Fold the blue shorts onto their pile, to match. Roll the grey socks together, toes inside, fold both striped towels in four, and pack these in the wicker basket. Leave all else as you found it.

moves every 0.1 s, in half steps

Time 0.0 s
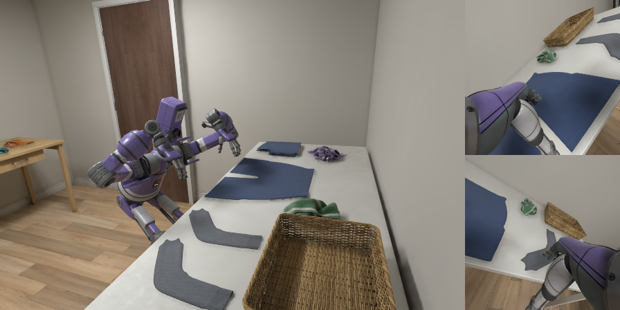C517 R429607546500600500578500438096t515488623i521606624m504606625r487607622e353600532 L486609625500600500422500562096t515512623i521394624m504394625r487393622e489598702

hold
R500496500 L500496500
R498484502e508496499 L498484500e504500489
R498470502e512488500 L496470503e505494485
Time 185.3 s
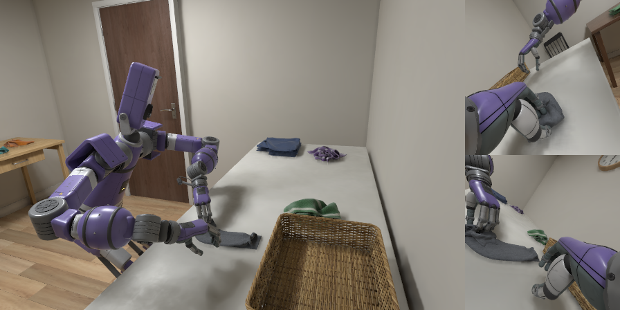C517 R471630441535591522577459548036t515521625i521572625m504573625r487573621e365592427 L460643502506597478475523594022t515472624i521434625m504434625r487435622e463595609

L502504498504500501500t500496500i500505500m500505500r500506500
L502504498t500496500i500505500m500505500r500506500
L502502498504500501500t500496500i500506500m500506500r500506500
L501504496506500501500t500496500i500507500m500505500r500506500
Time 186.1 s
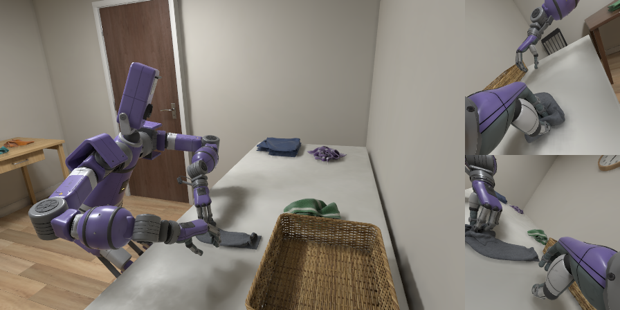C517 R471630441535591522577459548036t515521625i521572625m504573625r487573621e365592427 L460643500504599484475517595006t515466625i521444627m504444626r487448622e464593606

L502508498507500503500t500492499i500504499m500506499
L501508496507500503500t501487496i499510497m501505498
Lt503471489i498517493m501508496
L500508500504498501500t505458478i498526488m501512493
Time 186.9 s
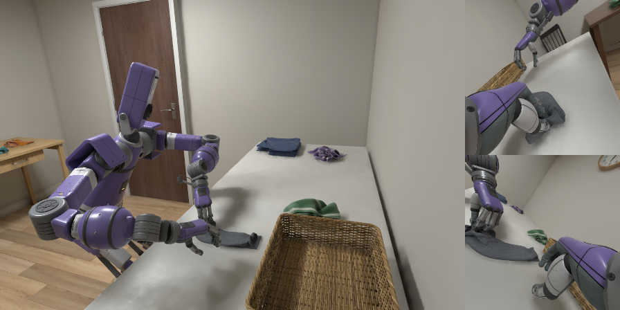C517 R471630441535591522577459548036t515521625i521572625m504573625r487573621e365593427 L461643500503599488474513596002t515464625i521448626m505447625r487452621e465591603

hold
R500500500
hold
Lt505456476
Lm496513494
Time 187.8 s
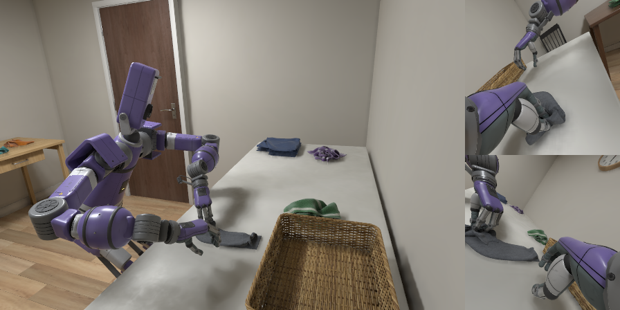C517 R471630441535591522577459548036t515521625i521572625m504573625r487573621e365592427 L461643500503599489474512596000t515464625i521448626m501449625r487453621e465591603

L501486492509494503500e504474477
L504478487513492504500m504512494
L505474485515488505500t506454475
L505476485515486505500
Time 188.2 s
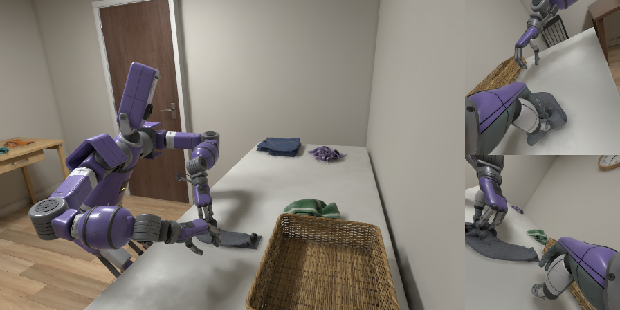C517 R471630441535591522578459548036t515521625i521572625m504573625r487573621e365592427 L461639498501600497469503595000t515464626i521449626m502450625r487453621e466585597

L510478486515484505500
L511480484515484505500
L511484484516484507500
L511488484516482507500
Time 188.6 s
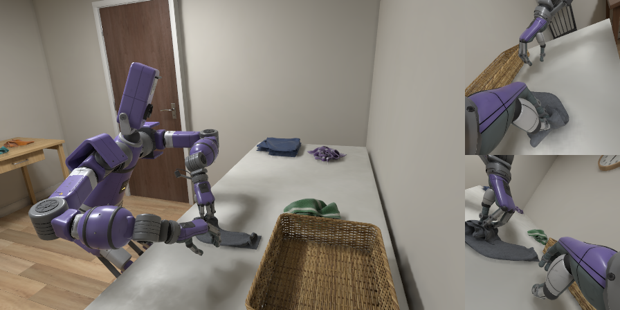C517 R471630441535591522578459548036t515521625i521572625m504573625r487573621e365592427 L463635495496600508458491590000t516463626i521448626m502451624r487453621e465580588

L514494485513482506500
L514496485513482506500
L512496486511484506500
L510496486509486506500
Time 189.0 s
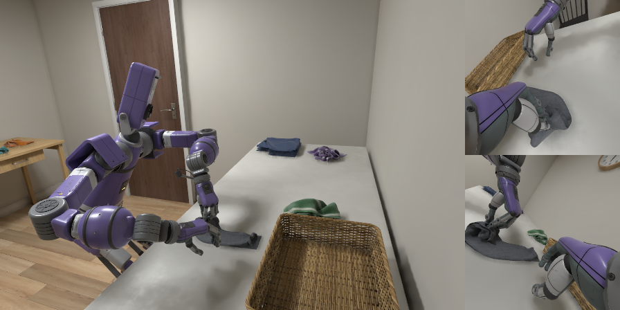C517 R471630441535591522578459548036t515521625i521572625m504573625r487573621e365592427 L465634493489598516448480583000t516463626i521448626m502452624r487453621e464578580

L508500490507488505500
L507500495505492503500
hold
hold
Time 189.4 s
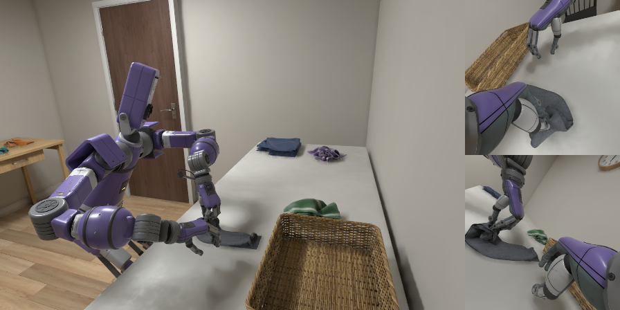C517 R471630441535591522577459548036t515521625i521572625m504573625r487573621e365592427 L467634491486597519444476579000t516463626i521449626m502452624r487453621e463577577

hold
L504500497502496502500
L509500492505492503500
L512500486509488506500
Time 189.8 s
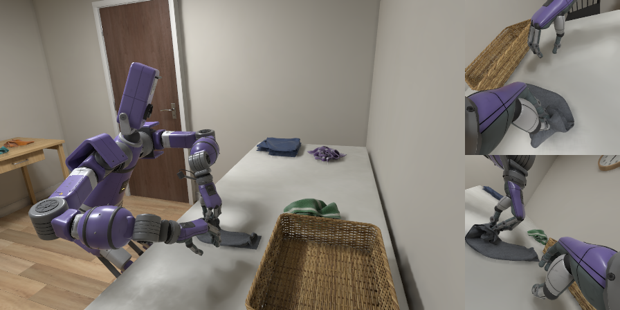C517 R471630441535591522577459548036t515521625i521572625m504573625r487573621e365592427 L468634490484596521441474576000t516463626i521449626m502452624r487453621e462577576

L515500481510484508500
L517500481510482508500
L519502482510482508500
L517506483510482508500
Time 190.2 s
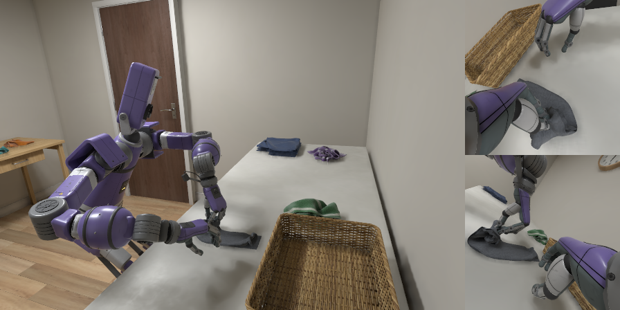C517 R471630441535591522578459548036t515521625i521572625m504573625r487573621e365592427 L471634487474593525434464566000t515463626i521449626m502452624r487453621e459578567

L517510483509482506500
L514514485507484507500
L514516487508484509500
L510518490505486507500
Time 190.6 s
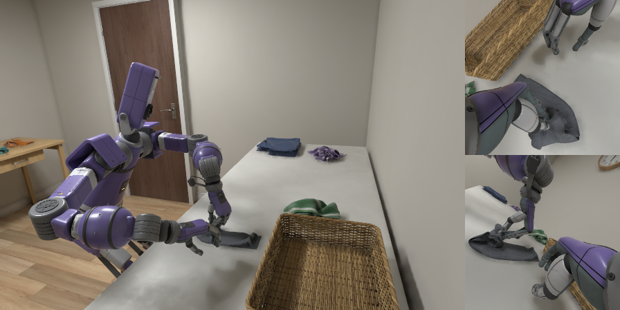C517 R471630441535591522578459548036t515521625i521572625m504573625r487573621e365592427 L474636484466590527429457556000t515463625i521449626m502451624r487453621e455579559

L507516493505490505500
L506514497505492505500
L504510497503494504500
hold
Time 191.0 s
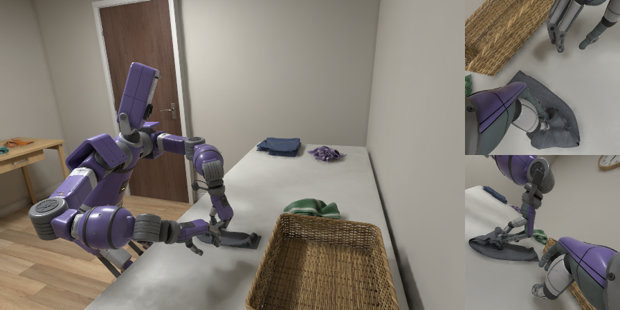C517 R471630441535591522577459548036t515521625i521572625m504573625r487573621e365592427 L474639483462588527428453551000t515463625i521449626m502451624r487453621e452581554

hold
hold
L502500498497500496500t506456476
L504502497495500493500t504469486i498515493m502502498r500494501
L504502497492500491500t501494496i499496499m501490500r500489501
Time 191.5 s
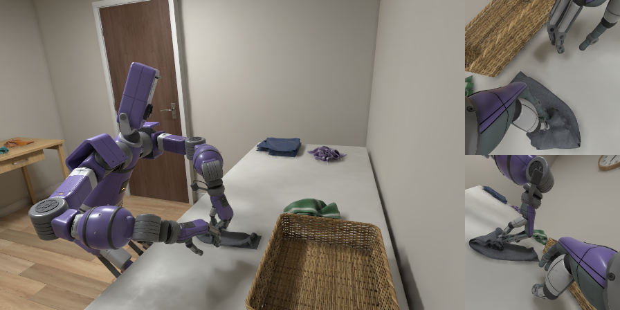C517 R471630441535591522577459548036t515521625i521572625m504573625r487573621e365592427 L475639482464590525427456552000t515463625i521449626m502451625r487452621e453581556

L504500497492500491500t500511499i500484500m501484501r500480501e511490516
L506500497494500491500t500515499i500482500m501485500
L506500497494500491500t500517500i500484498m502485500r500489500
L504502497494500491500t500508500i500494499m501493500r500495499
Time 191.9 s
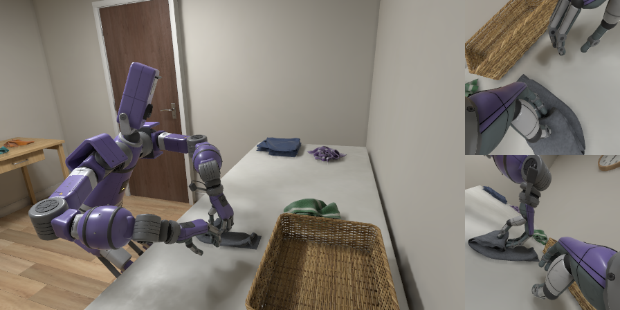C517 R471630441535591522577459548036t515521625i521572625m504573625r487573621e365592427 L476639482470593521424463554028t515475624i521431626m504433625r487433622e455580558

L506500497492500489500t500501500i500500499m500497500e510508512
L506502497492500489500i500502501
L504502497492500491500m500501500
L502500498e503508506
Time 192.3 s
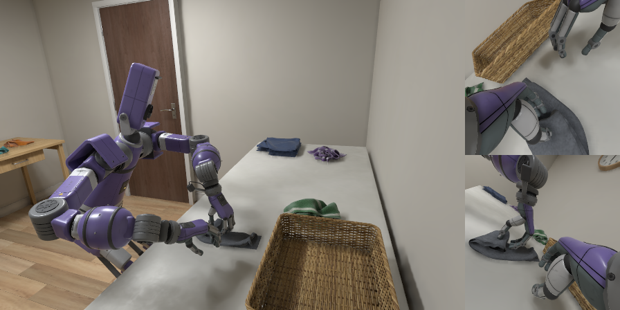C517 R471630441535591522577459548036t515521625i521572625m504573625r487573621e365593427 L477640481477596516422472556031t515476624i521431625m504430625r487430621e457581562

hold
hold
hold
L502494500497500494500
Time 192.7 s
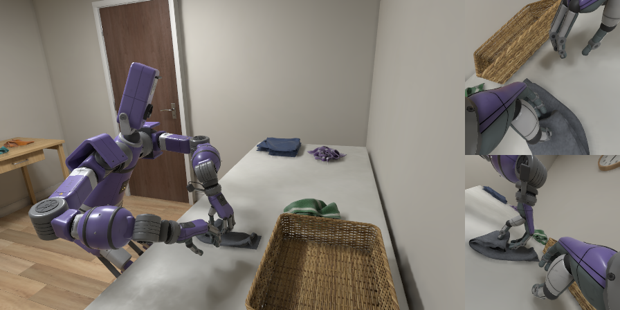C517 R471630441535591522577459548036t515521625i521572625m504573625r487573621e365592427 L477640481477596516422472556030t515476624i521431626m504431625r487430621e457582562

L502488500492502489500
L500480502489504484500
L496476503486506480500
L492476503482508479500e518498542
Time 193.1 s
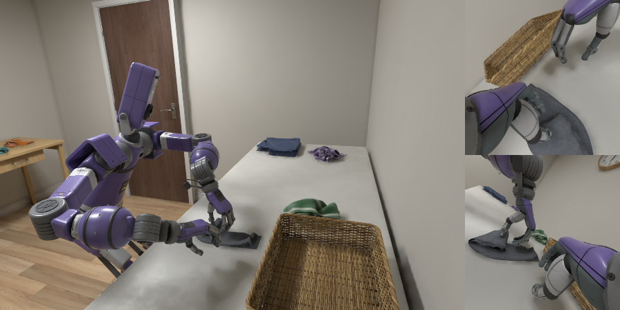C517 R471630441535591522577459548036t515521625i521572625m504573625r487573621e365592427 L478636481488599509421485559030t515476624i521431626m504431625r487430621e459580567

L491480508482510479500e518512542
L486480511482512479500e516512546
L478480514482512481500
L475482517485512482500
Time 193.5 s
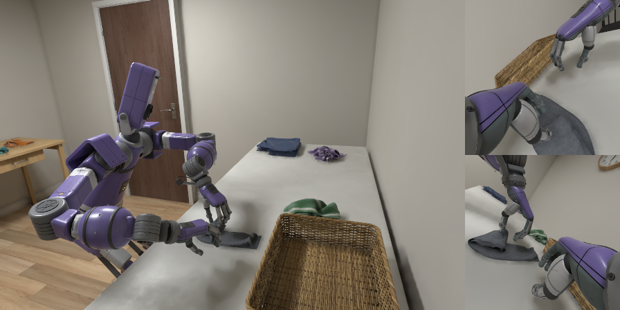C517 R471630441535591522577459548036t515521625i521572625m504573625r487573621e365592427 L475632482503600496425505566030t515476624i521431626m504431625r487430621e463581576

L475490517487510484500
L480492512490508490500
L485494509493506493500
L493498505
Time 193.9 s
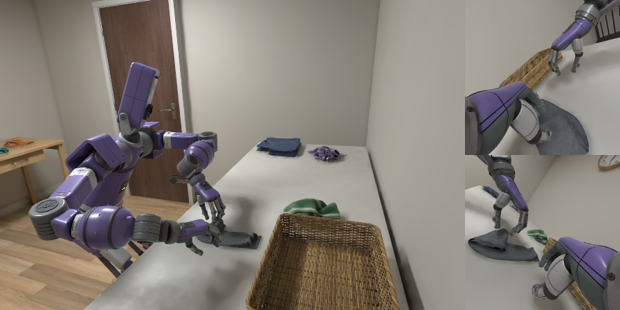C517 R471630441535591522577459548036t515521625i521572625m504573625r487573621e365592427 L471630485512599488430517570030t515476624i521431626m504431625r487430621e464582582

hold
hold
L500500500
L498500500500502500500t500503501i500497500m500497501r500497500
L493500505500504498500
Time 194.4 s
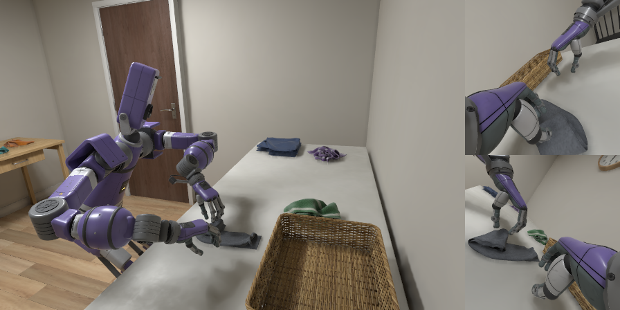C517 R471630441535591522577459548036t515521625i521572625m504573625r487573621e365592427 L471630485512598487431517570031t515476624i521431626m504430625r487430621e464582583

L488504510498508498500t500502500
L481508518497514496500m500499500
L475514521495520497500
L477522520495522497500
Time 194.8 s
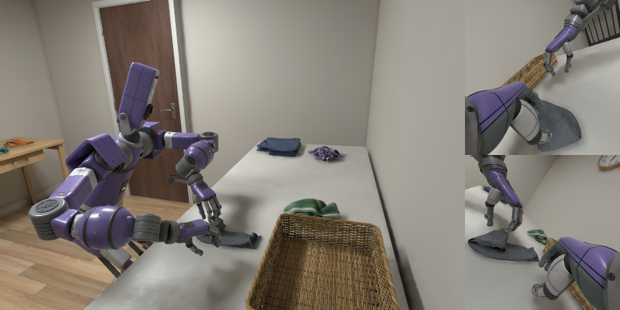C517 R471630441535591522577459548036t515521625i521572625m504573625r487573621e365592427 L467631488513598484438520576035t515478624i521428626m504428626r487428621e465584588

L482528515495520497500e503510530
L489532508498516498500e501512518
L492536503500512500500
L498536500
